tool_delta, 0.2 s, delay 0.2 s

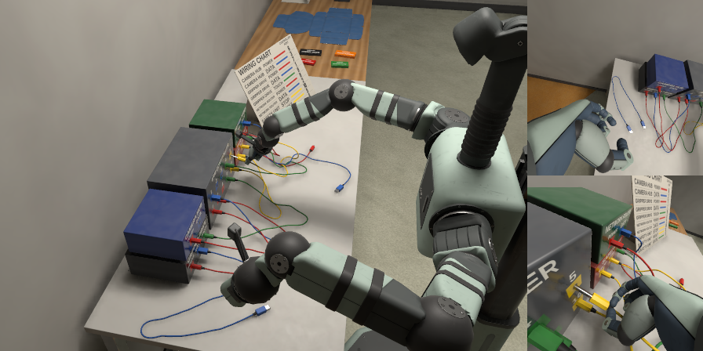R -68 983 1231, -51 85 -7, 26 24 93, 0, tips 13 30 91, 17 43 92, 6 37 53, -8 36 47. L -38 716 546, 30 53 80, 70 -69 19, 15, tips 14 -20 90, 14 -58 92, 5 -36 63, -8 -34 55. Base. Camera 1867, -1 65 76, 100 1 0

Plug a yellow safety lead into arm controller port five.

R503499497499501500500t502506497i500495497r500500501 L500500500500500500499t500500500i500500500m500500500r499500500 B500500500
